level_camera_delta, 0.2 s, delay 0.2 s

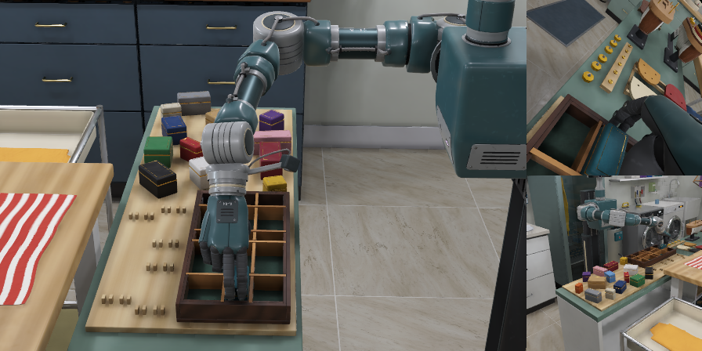R -38 779 1092, 2 100 1, -2 1 -100, 62, tips 15 6 124, 24 84 125, 7 84 125, -10 43 55, -22 41 51. Base. Camera 1647, 0 47 88, 100 -1 0

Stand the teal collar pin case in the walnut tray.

R500502500500500500486t500503500i500497500m500498500r500500500l500500500 B500500500
